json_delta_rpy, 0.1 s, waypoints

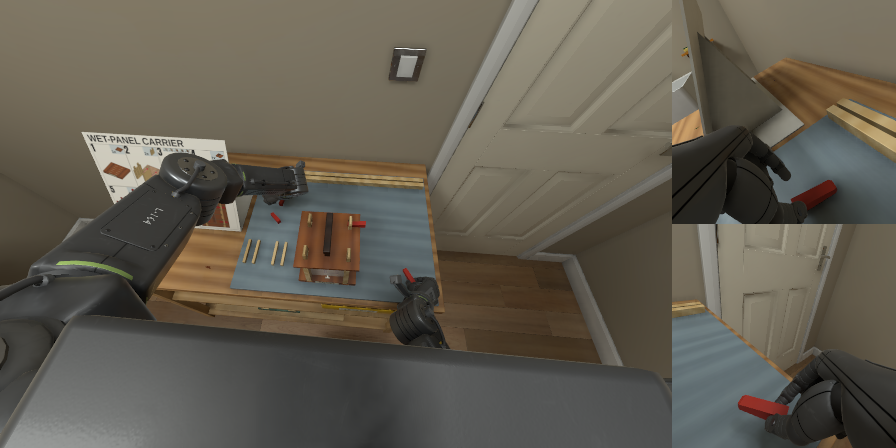R 333 -184 84, 45 21 -87, 41 -91 0, 1, tips 13 30 105, 13 51 106, 6 37 55, -9 35 49, -18 34 45. L 602 246 58, 27 -3 -96, -9 -100 1, 14, tips 13 -21 104, 13 -57 105, 6 -36 62, -8 -34 55, -18 -32 49. Base. Head 5 60. Camera 119 7 741, 50 4 -87, 9 -100 0

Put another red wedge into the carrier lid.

{"right": {"position": {"x": 15.9, "y": 50.3, "z": 52.3}, "rotation": {"roll": 0.0, "pitch": -0.1, "yaw": 30.7}, "grip": 0.01, "thumb": {"thumb_x": 1.0, "thumb_y": 8.0, "thumb_z": -3.0}, "index": {"index_x": 1.0, "index_y": -9.0, "index_z": -3.0}, "middle": {"middle_x": 0.0, "middle_y": 0.0, "middle_z": -0.9}, "ring": {"ring_x": -0.2, "ring_y": 0.3, "ring_z": 0.1}, "little": {"little_x": 0.4, "little_y": -0.2, "little_z": 0.2}}, "left": {"position": {"x": 0.0, "y": -0.8, "z": -0.1}, "grip": 0.16, "thumb": {"thumb_x": 0.1, "thumb_y": 0.0, "thumb_z": 0.0}, "index": {"index_x": 0.3, "index_y": 0.3, "index_z": -0.3}, "middle": {"middle_x": 0.0, "middle_y": -0.2, "middle_z": -0.4}, "ring": {"ring_x": -0.1, "ring_y": -0.7, "ring_z": -0.9}, "little": {"little_x": 0.5, "little_y": 0.1, "little_z": -1.8}}, "base": {"forward": -0.2, "left": -0.2, "turn_left": 0.0}, "head": {"pan": -0.2, "tilt": -0.2}}
